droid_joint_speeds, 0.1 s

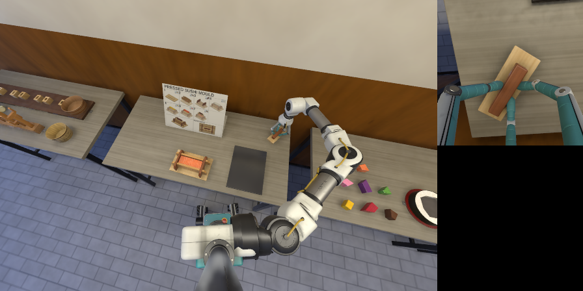R joints 99 56 -114 64 -79 75 146, 620 -438 36, 0 0 -100, 77 64 0, 25, tips 0 -20 200, 15 11 200, -15 10 199. Torso joints 335. Base. Camera 80 -13 1019, 43 -2 -90, -5 -100 -1

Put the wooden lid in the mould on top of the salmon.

[0.00, 0.00, 0.00, 0.00, 0.00, 0.00, 0.00, 0.97, 0.000, 0.000, 0.000, 0.000, 0.000, 0.000, -0.013, -0.002, 0.007, 0.000, 0.000, 0.000, 0.00]
